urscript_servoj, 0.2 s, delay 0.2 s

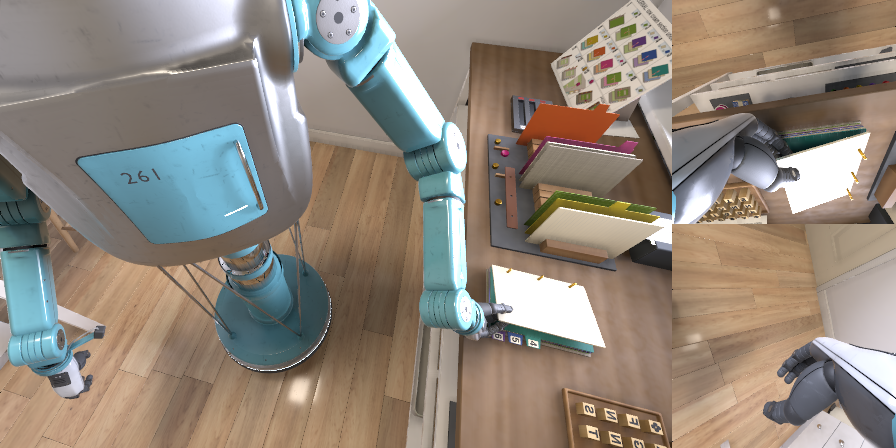R joints -23 18 7 80 2 -48 7, 145 -444 619, -51 -21 -84, 86 -24 -46, 40, tips 15 19 125, 21 74 125, 4 75 126. L joints 19 40 -39 82 -2 -82 -53, 400 504 810, 8 98 -19, -23 20 95, 14, tips 15 -33 125, 21 -61 125, 4 -63 125. Torso joints 381. Base. Camera 471 104 1464, -52 18 -84, 33 94 0
servoj([-0.3941, 0.3177, 0.1220, 1.3900, 0.0295, -0.8344, 0.1182]) # right
rq_move(149) # right
set_thumb([0.015, 0.019, 0.125]) # right
set_index([0.021, 0.074, 0.125]) # right
set_middle([0.004, 0.075, 0.126]) # right
servoj([0.3300, 0.6989, -0.6751, 1.4327, -0.0277, -1.4366, -0.9184]) # left
rq_move(219) # left
set_thumb([0.015, -0.033, 0.125]) # left
set_index([0.021, -0.061, 0.125]) # left
set_middle([0.004, -0.063, 0.125]) # left
set_torso([0.381])
set_base([0.000, 0.000, 0.0000])

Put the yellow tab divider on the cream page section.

rq_move(147) # right
set_index([0.021, 0.074, 0.126]) # right
servoj([0.3511, 0.6294, -0.7066, 1.4701, -0.0692, -1.5307, -0.8997]) # left
rq_move(220) # left
set_thumb([0.016, -0.033, 0.125]) # left
set_index([0.021, -0.061, 0.126]) # left
set_middle([0.004, -0.061, 0.125]) # left
